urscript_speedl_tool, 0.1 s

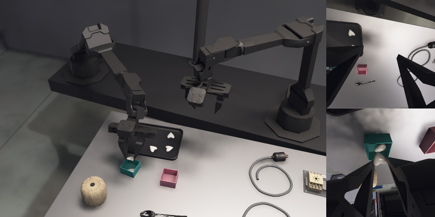R -103 806 669, -10 87 -48, 98 2 -18, 24. L 139 692 780, 7 100 1, 92 -6 -38, 66. Camera 868, 0 66 75, 100 0 0

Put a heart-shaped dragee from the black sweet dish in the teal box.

speedl(in_tool([0.014, 0.003, 0.031, 0.00, 0.00, 0.00]), a=5) # right
rq_move(167) # right
speedl(in_tool([0.000, 0.000, 0.000, 0.00, 0.00, 0.00]), a=5) # left
rq_move(0) # left
